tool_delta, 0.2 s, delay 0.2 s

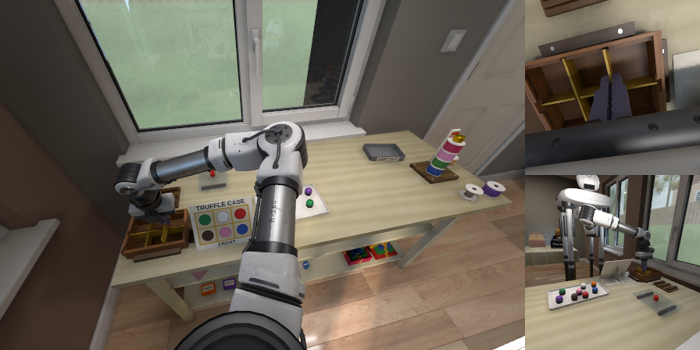R -316 553 381, -4 99 16, 98 0 21, 2. Base. Camera 1371, 0 68 74, 100 0 0

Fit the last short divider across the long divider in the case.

R500500514500500500498 B500500500
